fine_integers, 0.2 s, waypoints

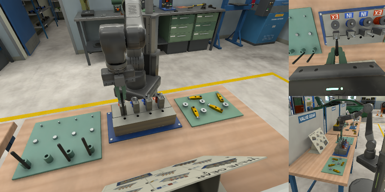R 458 161 200, 0 0 -100, -64 77 0, 10. Base. Camera 819 437 561, -70 -34 -63, -43 90 -1
45799,16104,20048,-10744,29509,74,961,0,0,0

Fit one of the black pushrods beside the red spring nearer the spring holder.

45813,16128,16917,-10745,29514,74,885,-42,35,1
